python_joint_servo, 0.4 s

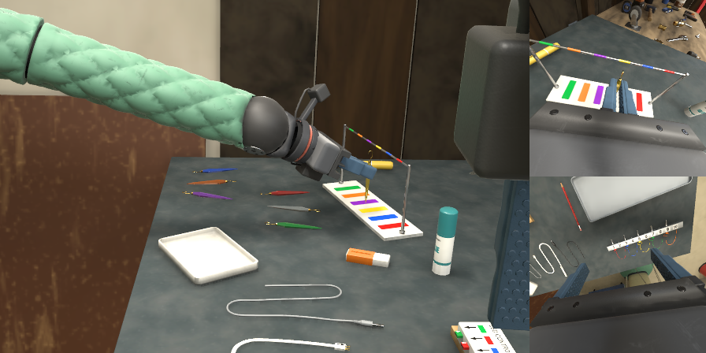R joints 101 19 -84 103 102 -96 85, 670 116 320, 0 0 -100, 0 -100 0, 110. L joints 102 96 -121 85 32 -13 62, 688 985 81, 83 35 -43, 39 -92 -1, 7. Torso joints 623. Camera 581 -64 457, -5 93 -35, 100 7 2
right.servo_j([1.769, 0.328, -1.474, 1.793, 1.785, -1.680, 1.487])
right.gripper.move(0.110)
left.servo_j([1.785, 1.677, -2.105, 1.489, 0.555, -0.234, 1.087])
left.gripper.move(0.007)
torso.move(0.623)

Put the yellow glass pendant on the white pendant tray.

left.servo_j([1.575, 1.716, -1.859, 1.534, 1.141, -0.318, 0.374])
left.gripper.move(0.004)
